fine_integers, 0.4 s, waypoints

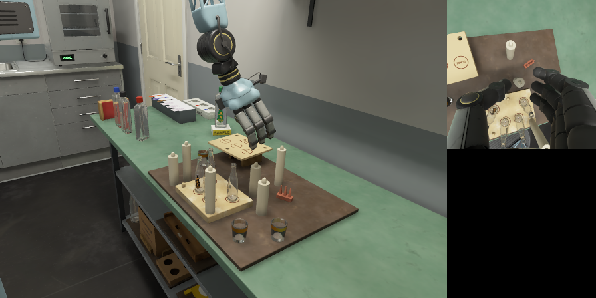R 590 -423 214, 26 -35 -90, -57 -81 14, 39, tips 0 -33 176, 30 30 178, 0 30 178, -30 30 178. Base. Camera -187 -835 550, 76 51 -40, 57 -82 2
59034,-42274,21429,27103,-8137,5257,3946,0,-3268,17565,3034,3029,17801,0,3009,17772,-3034,3020,17814,0,0,0

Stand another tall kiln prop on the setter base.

66422,-44469,20283,27189,-8601,5436,3921,0,-3287,17559,3034,3042,17795,0,3022,17766,-3034,3033,17808,3,0,0
